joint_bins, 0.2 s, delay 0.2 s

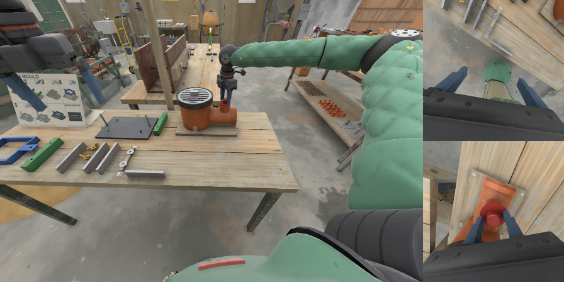R joints 110 51 -111 101 -80 82 -58, 794 -303 174, 0 0 -100, -97 -26 0, 44. L joints 123 56 -92 130 -60 97 -104, 519 199 389, 0 0 -100, 0 -100 0, 110. Torso joints 588. Camera 141 -24 550, 68 -21 -70, -29 -96 0

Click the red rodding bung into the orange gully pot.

130 128 129 128 129 131 128 102 128 128 128 128 128 128 128 255 128
